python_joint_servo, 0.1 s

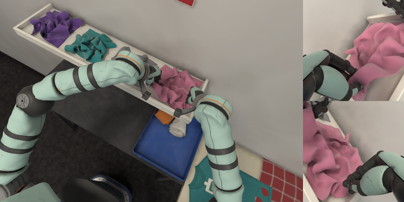R joints 113 60 -57 76 118 -103 59, 600 -171 1259, 7 2 -100, 95 30 7, 0, tips 12 44 102, 18 41 105, 3 39 104. L joints 129 35 -76 58 119 -92 64, 602 -17 1259, 6 -2 -100, -95 31 -7, 0, tips 14 -37 102, 20 -47 105, 4 -46 103. Torso joints 216. Base. Camera 273 -115 1776, 45 11 -89, 45 -88 12
right.servo_j([1.973, 1.040, -1.000, 1.319, 2.057, -1.790, 1.021])
right.gripper.move(0.000)
right.move_thumb(0.012, 0.044, 0.102)
right.move_index(0.018, 0.041, 0.105)
right.move_middle(0.003, 0.039, 0.104)
left.servo_j([2.256, 0.612, -1.334, 1.018, 2.085, -1.598, 1.119])
left.gripper.move(0.000)
left.move_thumb(0.014, -0.037, 0.102)
left.move_index(0.020, -0.047, 0.105)
left.move_middle(0.004, -0.046, 0.103)
torso.move(0.216)
base.move(0.000, 0.000, 0.000)

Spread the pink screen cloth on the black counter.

right.servo_j([1.957, 1.035, -0.974, 1.300, 2.080, -1.785, 0.943])
right.move_thumb(0.013, 0.035, 0.104)
right.move_index(0.018, 0.043, 0.105)
right.move_middle(0.003, 0.043, 0.105)
left.servo_j([2.256, 0.612, -1.334, 1.017, 2.085, -1.598, 1.119])
left.move_thumb(0.016, -0.059, 0.090)
left.move_index(0.016, -0.030, 0.096)
left.move_middle(0.004, -0.040, 0.100)
